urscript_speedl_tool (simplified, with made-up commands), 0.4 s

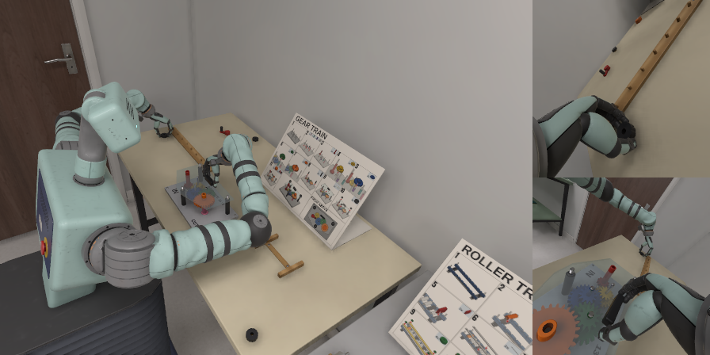R -143 712 953, -17 98 -12, -56 1 83, 56, tips 13 4 105, 17 76 106, 3 69 104. L -414 793 1379, 0 100 -1, -93 0 -38, 22, tips 13 -22 104, 20 -57 105, 5 -57 105. Base. Camera 807, 4 59 81, 100 -7 0

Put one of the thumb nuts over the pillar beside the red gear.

right: speedl(in_tool([0.004, -0.001, -0.024, 0.00, 0.00, 0.00]), a=5)
right: rq_move(54)
right: set_thumb([0.000, 0.003, 0.000])
right: set_index([0.000, -0.005, 0.000])
right: set_middle([0.000, 0.015, 0.001])
left: speedl(in_tool([-0.002, -0.001, -0.024, 0.00, 0.00, 0.00]), a=5)
left: rq_move(232)
left: set_thumb([0.000, -0.003, 0.000])
left: set_index([0.000, 0.003, 0.000])
left: set_middle([-0.002, 0.004, -0.002])
set_base([0.000, 0.000, 0.000])
